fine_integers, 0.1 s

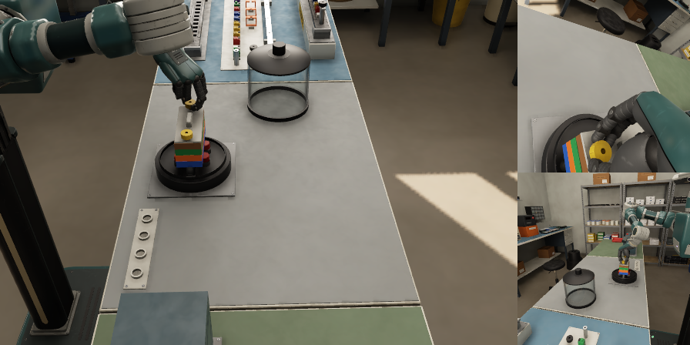R 396 25 156, 0 1 -100, 78 -63 -1, 16, tips 14 31 124, 23 59 125, 6 63 125, -10 40 59, -21 40 54. Base. Camera 536 -1034 832, 1 76 -65, 100 -2 0
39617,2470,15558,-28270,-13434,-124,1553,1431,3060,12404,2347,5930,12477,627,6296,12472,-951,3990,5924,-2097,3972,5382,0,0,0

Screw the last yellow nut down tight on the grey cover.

39679,2288,15625,-30885,-5678,-11,89,1692,4899,11793,2180,5117,12219,555,5560,12197,-1037,3990,5754,-2082,4044,5281,11,4,0
